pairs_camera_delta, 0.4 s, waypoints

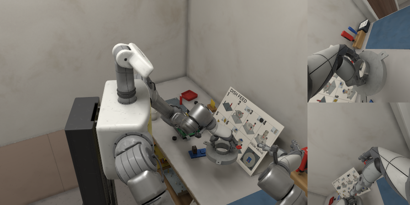R 438 148 1065, -9 -33 94, 99 3 10, 104, tips 9 -10 133, 25 112 135, 7 113 135, -11 113 131. L 322 211 1418, 11 68 72, -96 -11 25, 61, tips 12 -13 134, 25 -90 136, 7 -89 135, -11 -47 60. Base. Camera 1165, -4 -83 -55

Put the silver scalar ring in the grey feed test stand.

R: position x=+0 y=+2 z=-2 rotation rx=+0.1 ry=+0.1 rz=+0.0 | L: position x=-3 y=-62 z=+95 rotation rx=+1.1 ry=-1.4 rz=-1.4 grip=-15 thumb thumb_x=+3 thumb_y=-36 thumb_z=-8 index index_x=-1 index_y=+15 index_z=-2 middle middle_x=-1 middle_y=+20 middle_z=-5 ring ring_x=+0 ring_y=+0 ring_z=+0 | base forward=+0 left=+0 turn_left=+0.0
